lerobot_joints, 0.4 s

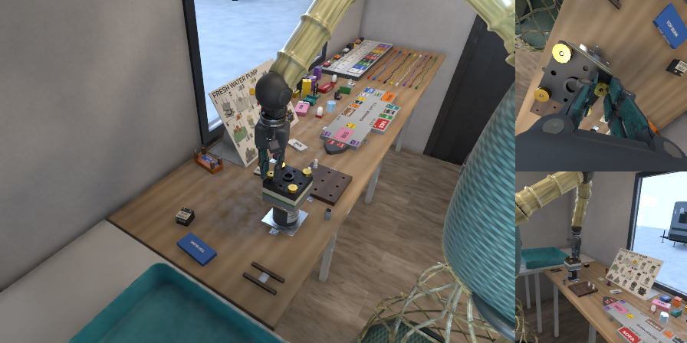R joints 127 2 46 109 -56 -44 -37, 607 122 196, 0 1 -100, 92 40 0, 22. Torso joints 711. Base. Camera 193 676 744, 50 -60 -63, -77 -64 0
{"j1.pos": 127.3, "j2.pos": 2.4, "j3.pos": 45.6, "j4.pos": 109.5, "j5.pos": -56.0, "j6.pos": -44.3, "j7.pos": -36.7, "grip.pos": 19, "t1.pos": 711.0, "forward.pos": 0.0, "left.pos": 0.0, "turn_left.pos": 0.0}

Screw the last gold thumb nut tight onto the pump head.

{"j1.pos": 133.5, "j2.pos": -4.9, "j3.pos": 38.3, "j4.pos": 109.4, "j5.pos": -42.3, "j6.pos": -37.1, "j7.pos": 2.9, "grip.pos": 10, "t1.pos": 711.4, "forward.pos": 0.0, "left.pos": 0.0, "turn_left.pos": 0.0}
